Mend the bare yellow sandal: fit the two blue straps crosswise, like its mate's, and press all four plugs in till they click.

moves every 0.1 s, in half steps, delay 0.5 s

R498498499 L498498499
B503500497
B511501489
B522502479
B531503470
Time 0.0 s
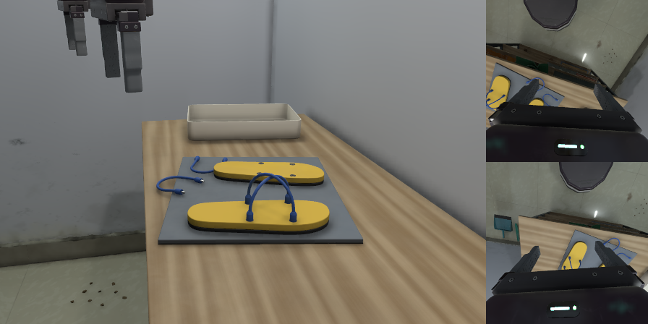C521 R459525397500600500453500588110e421455332 L409526488500600500453500588110e333451492

B538503463
R502502501 L502502501 B543502459
B545502458
B543503459
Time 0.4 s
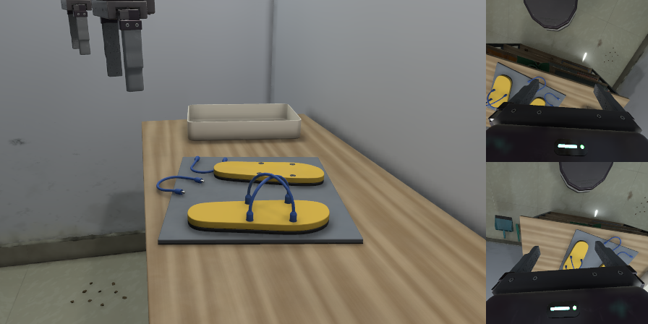C521 R462525395500600500456500590110e423455332 L416525487500600500456500590110e340451494

B538503462
B531502469
B523501478
B513501488
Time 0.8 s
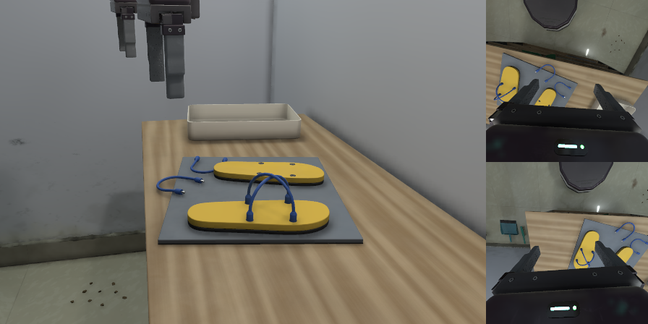C521 R479526389500600500467500594110e431455330 L444526486500600500467500594110e369451502

hold
hold
hold
hold
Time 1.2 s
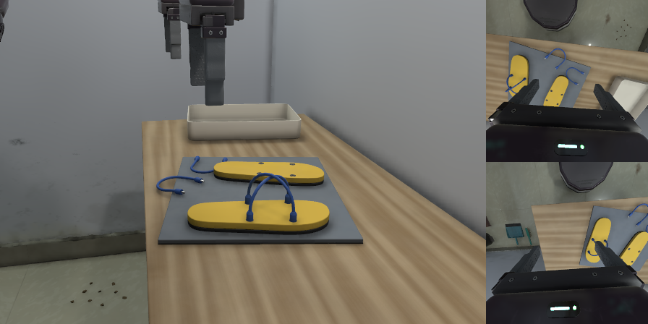C521 R490526382500600500476500597110e437455328 L465526482500600500476500597110e391451506

hold
hold
hold
hold
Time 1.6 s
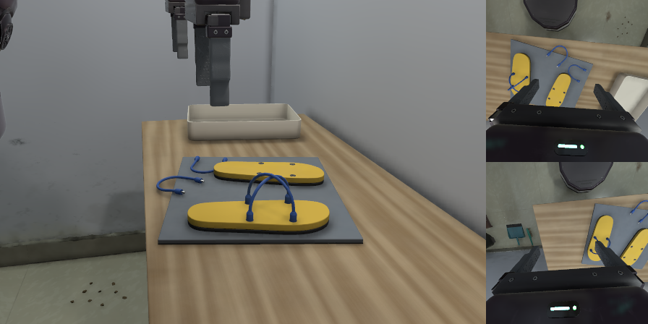C521 R489525381500600500477500597110e437455327 L465525482500600500477500597110e392451506

hold
hold
L502522496497508497460
L508546492497516492460
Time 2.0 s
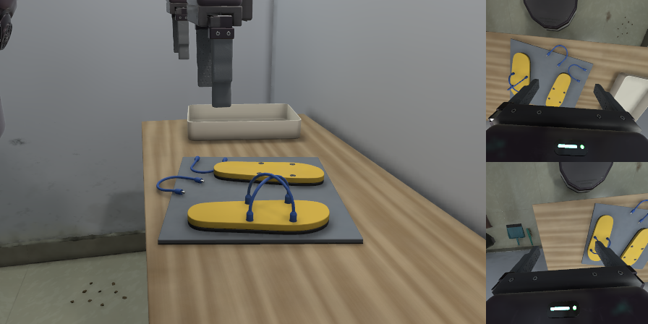C521 R491526382500600500477500597110e437455328 L466526482500600500477500597110e393451506

L508566491495524487460e512542547
L509576489494528484500e517560560
L509580489494530484500e517562556
L510578487496530483460e517560547
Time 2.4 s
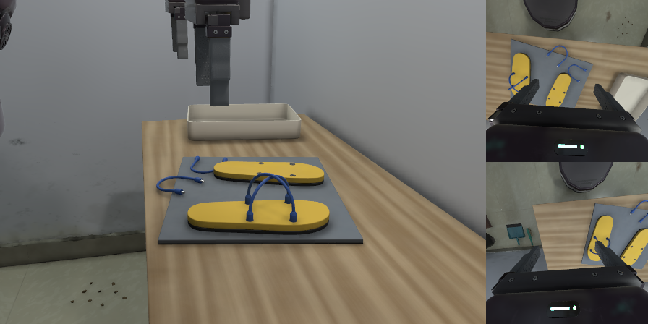C521 R490525381500600500477500597110e437455328 L466528481501600499479501598110e393452507

L511578485496528483460e518566543
L511580485496528483463e517568540
L510582487497528481500e513558530
L510582487499528482500e510548522
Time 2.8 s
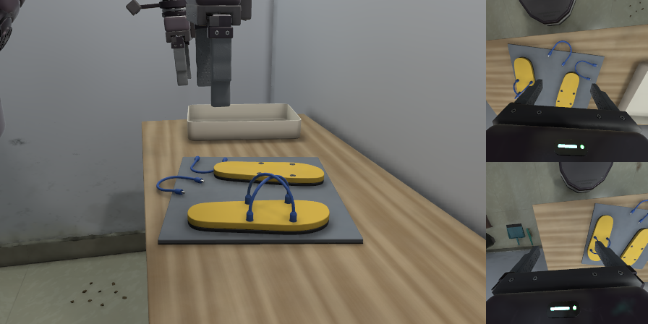C521 R490525382500600500477500597110e437455328 L469544479510599494500506600082e395463518

L507580488501526483500e513556521
L506578492501524483500e508556521
L502574495500520485500e505552518
L499568497500516489500e506554516
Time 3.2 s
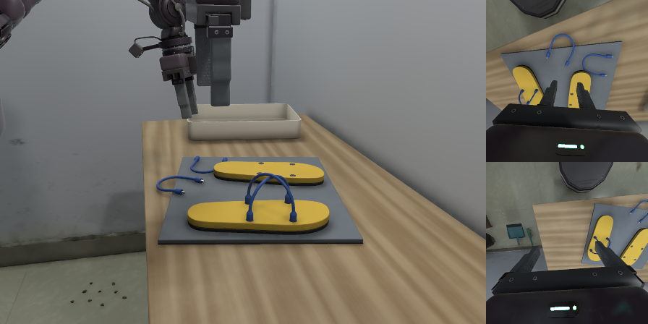C521 R490525382500600500477500597110e437455328 L472562476521597489523506597030e398476527

L498554499501512492500e503542512
L500538500501508494500e500532509
L499518497e503520503
L498504499
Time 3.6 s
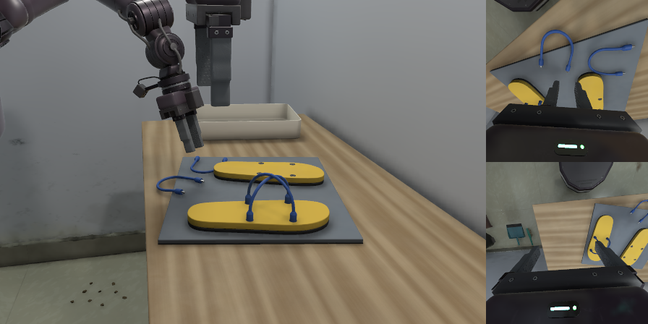C521 R490525382500600500477500597110e437456328 L474580474531594484540502591030e400488531

L498498499
hold
hold
hold
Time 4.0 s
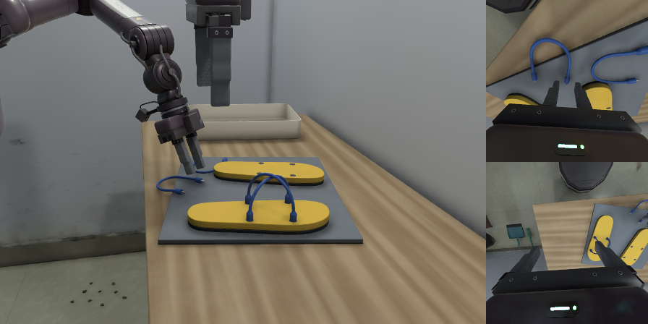C521 R490525382500600500477500597110e437456328 L474589474533593483546500589030e400496533

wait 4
L496496498
hold
L498498499
hold
L498502499
L498510499499502497500
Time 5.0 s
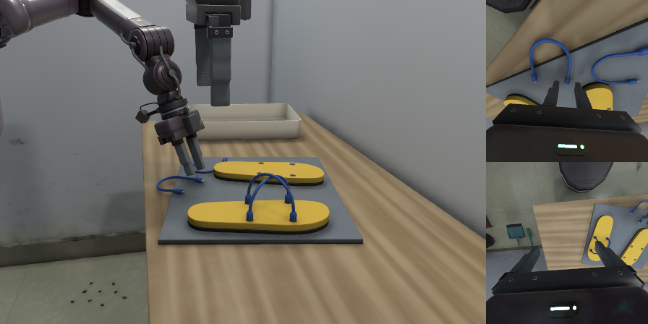C521 R490525382500600500477500597110e437456328 L474589474533593483546500589030e400495533

L500518500
L500522500498502499500
L498520499498504499470
L499512497
hold
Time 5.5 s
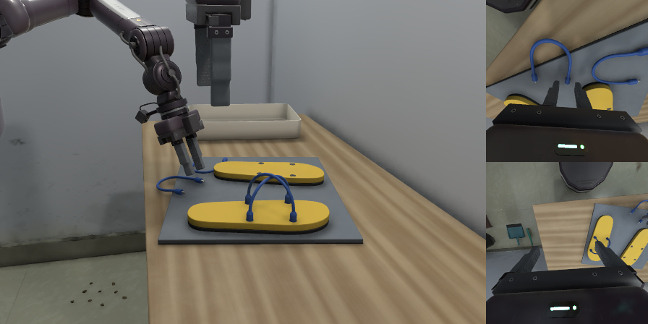C521 R490525382500600500477500597110e437456328 L474590474534592482547500588030e400496534

L498500499e502508501
hold
hold
hold
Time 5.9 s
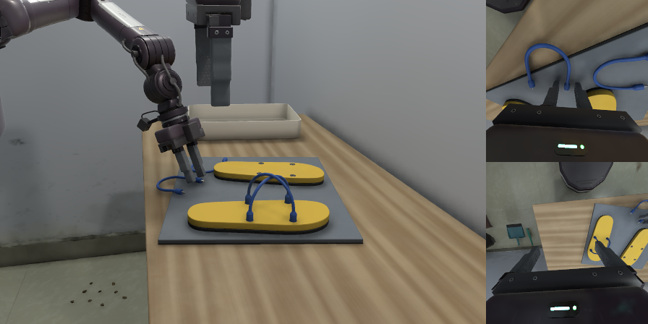C521 R490525382500600500477500597110e437456328 L474594474534592480549501587030e400498534

hold
hold
L498474499504508495500
L501450498508516491500
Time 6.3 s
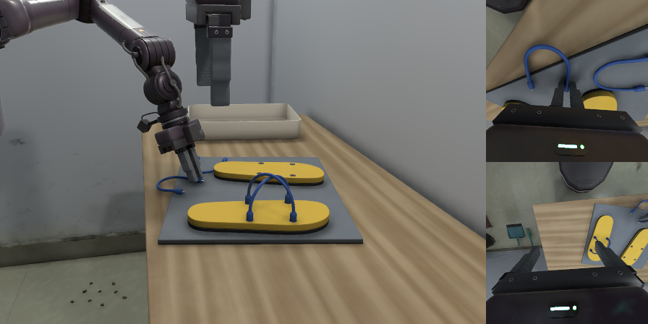C521 R490525382500600500477500597110e437455328 L474594474534592480549500587010e400499534

L505442498513522486500
L512446499517526486500
L520456500518528484500
L525468498518528484500
L529478499518528484500e514482489
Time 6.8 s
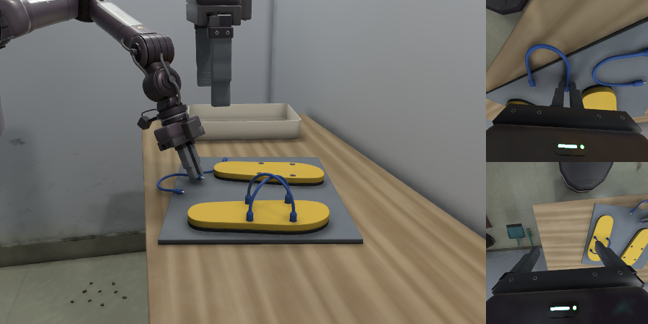C521 R490525382500600500477500597110e437455328 L474589474536591481554496584010e398498535

L530482500520528485500
L531484498520528485500
L531484498522526485500
L530484500522526485500
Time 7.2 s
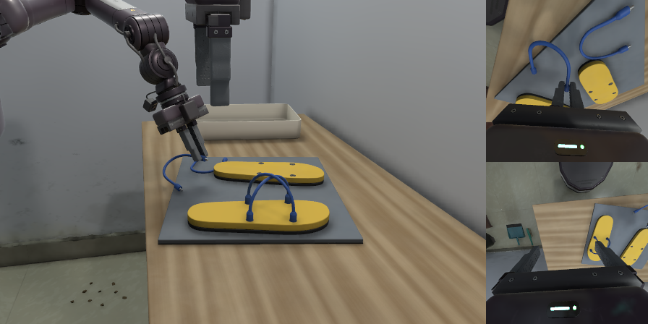C521 R490525382500600500477500597110e437455328 L478579474544589485568478570010e398494534

L529484499522526485500
L531484498522526485500
L531484498523526486500
L529486499523526486500
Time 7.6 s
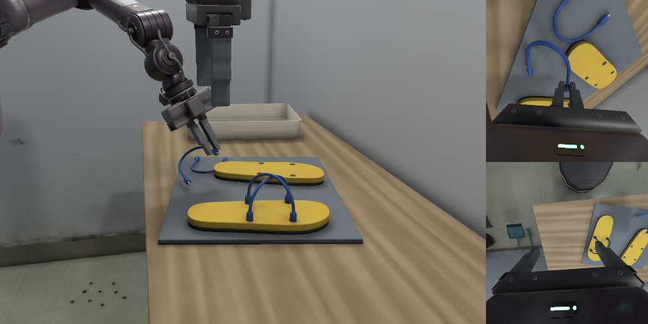C521 R490525382500600500477500597110e437456328 L486576474551585488578461549010e401491532

L529488499523526486500
L530490500525524487500
L529490498525524487500e520504489
L529492499527524488500e519508491
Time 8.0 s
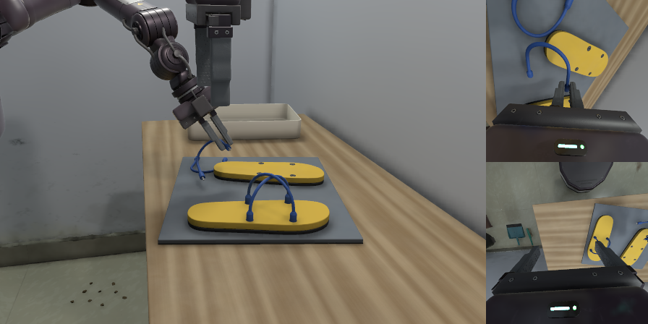C521 R490525382500600500477500597110e437455328 L493573474557581492580446525010e404489530

L529494499527524488500e522500485
L529492499527522488500
L529494499527522488500
L529496499527522488500e519512491
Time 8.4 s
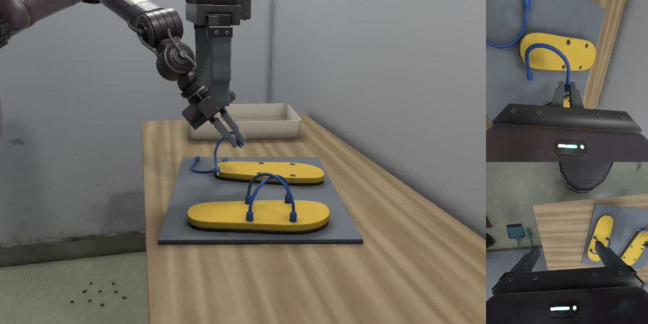C521 R490525382500600500477500597110e437455328 L500571474564577495577436498010e407488527

L529496499528522490500e518518493
L529496499528520490500
L529498499529520489500
L527500499531520489500e518508488
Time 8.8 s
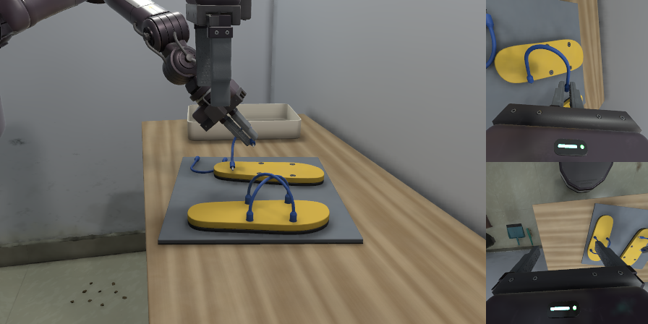C521 R490525381500600500477500597110e437455328 L508570474571571499567433467010e411487524

L526498500530520491500e519518491
L527498499530520491500e521514487
L529500499533518490500e521518487
L526502500533518490500e522514485
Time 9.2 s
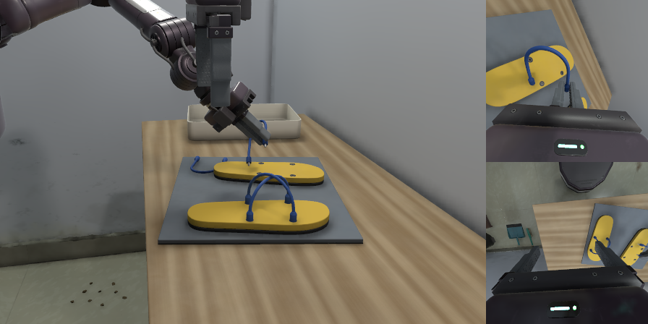C521 R490525382500600500477500597110e437456328 L514570474575566502556437446010e415489522

L524504500532518492500e519514486
L524506500532516492500e519518486
L520510498532516492500e520516485
L517514501534516493500e519520486
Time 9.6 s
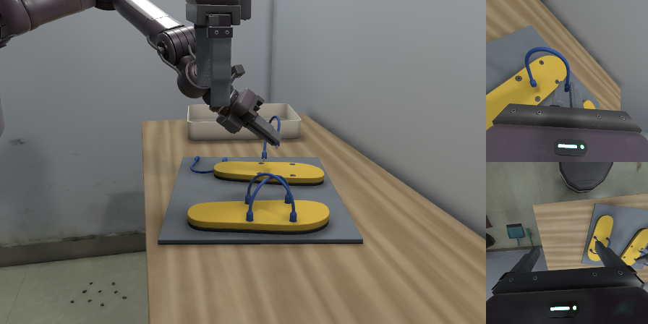C521 R490525382500600500477500597110e437455328 L521570474580559506543450425010e419492520

L515522500534514493500e515532491
L509534500534514493500e517538490
L503542499531514494500e516534489
L498538499526510496500e514528489
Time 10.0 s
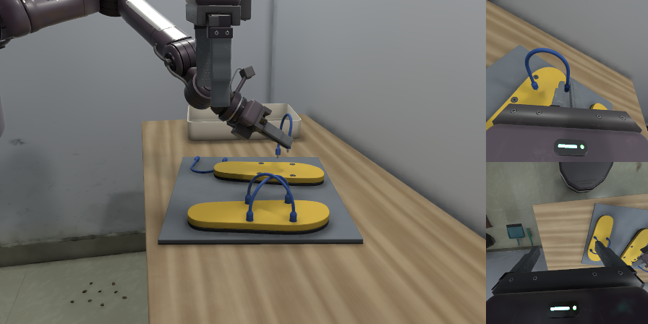C521 R490525381500600500477500597110e437455328 L526572474584553509530469410010e422495517

L497526501519506497500e511520490
L497512501510504498500e508510492
hold
hold
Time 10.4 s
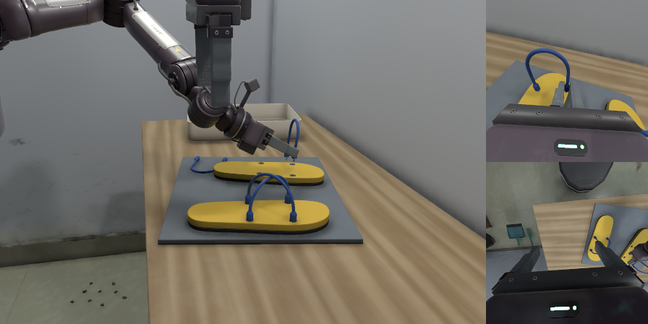C521 R490525381500600500477500597110e437455328 L529579473588546512518491402010e425501515

hold
hold
hold
hold
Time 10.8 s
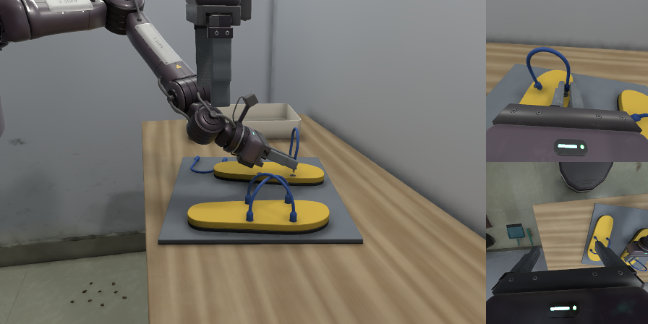C521 R490525381500600500477500597110e437455328 L529583473589543513515500401011e427504514

L495502502
L492504503e498514505
L495504502e494520508
L499504502e496518505
L502506501e503516499
L502512501e508510492
L498522499e510516491
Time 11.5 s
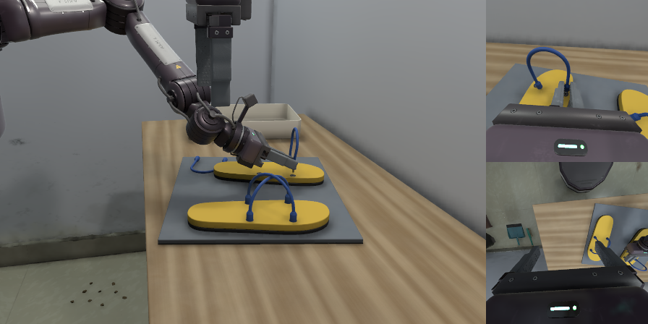C521 R490525381500600500477500597110e437455328 L528584474589544513515500401011e426505515

L494528499e505526498
L494540499e503532499
L493540501e501530498
L493536501
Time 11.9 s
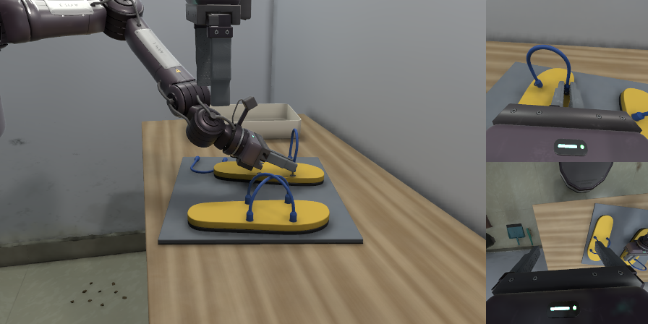C521 R490525382500600500477500597110e437455328 L529585474589543513515500401011e426507516

hold
hold
hold
L496522500
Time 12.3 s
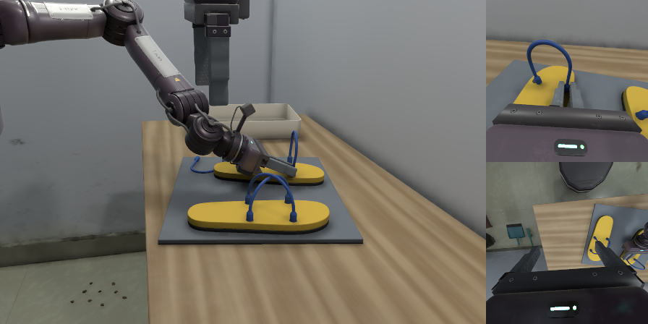C521 R490525381500600500477500597110e437455328 L529587474591540514516499401011e426511515

L497508501
L497500501
L497496501
L497494501
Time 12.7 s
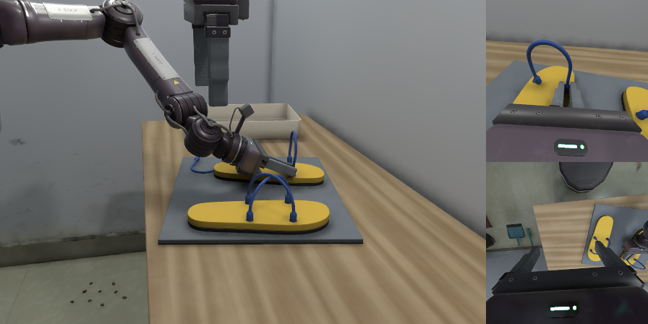C521 R490525381500600500477500597110e438456328 L529587474591539514516499401011e426512515

hold
hold
hold
hold
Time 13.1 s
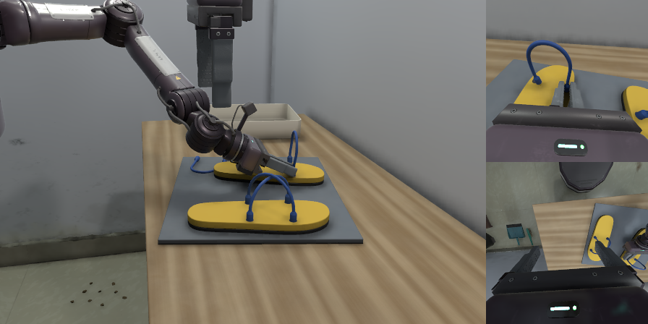C521 R491526381500600500477500597110e437456328 L529587474589543513515500401011e425511517

hold
hold
L498500499
L498502499500500500515
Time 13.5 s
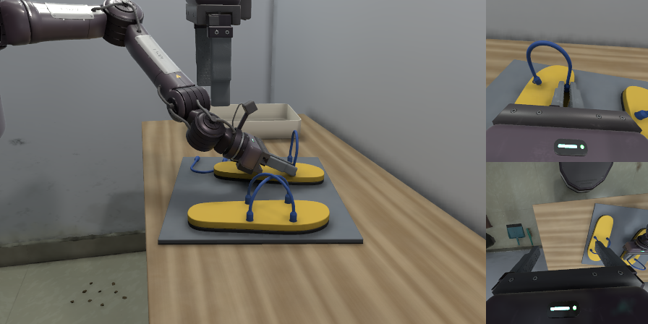C521 R490525381500600500477500597110e437455328 L529587474589544513515500401011e425511517

hold
L497500501
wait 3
L494496499
L477490497500502500500
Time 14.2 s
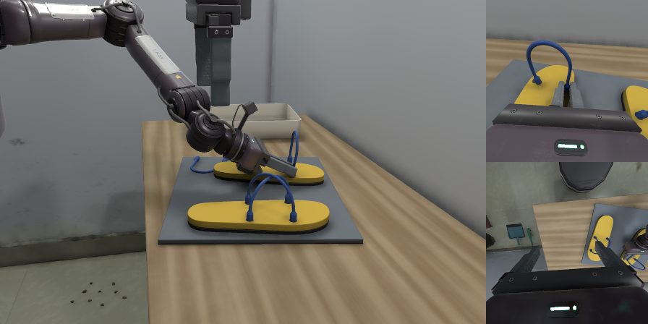C521 R490525381500600500477500597110e437455328 L529587474589544513515500401011e425511517

L461482498501506503504
L467484510500518504500e465488535
L481488522498530504500e449502547
L492494529499536502500e444514548
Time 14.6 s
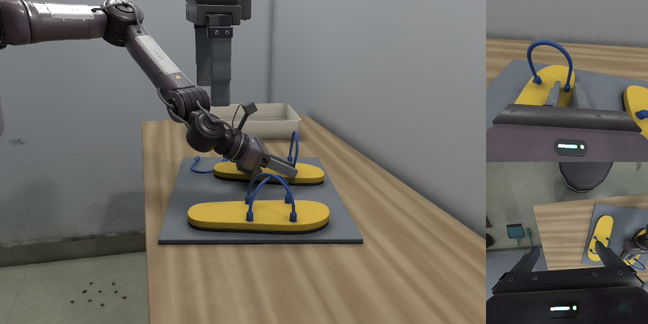C521 R490525381500600500477500597110e437455328 L528587474589544513515500401026e425511517

Re504500506 L500496530499538502500e452518536
L502500529499538502500e464512523
Re504500506 L502496529500538500500e470510518
Re504500506 L500496526501538498500e477514514
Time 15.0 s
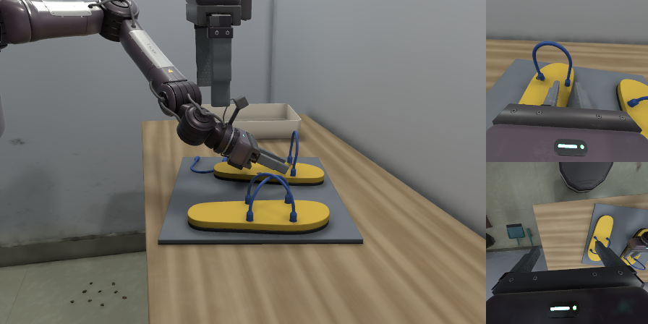C521 R490525381500600500477500597110e437455328 L523585475589546505505500400030e416509525

L499498528499538497500
L501498529498536499500
L501496527499536497500
L500496520497530497500
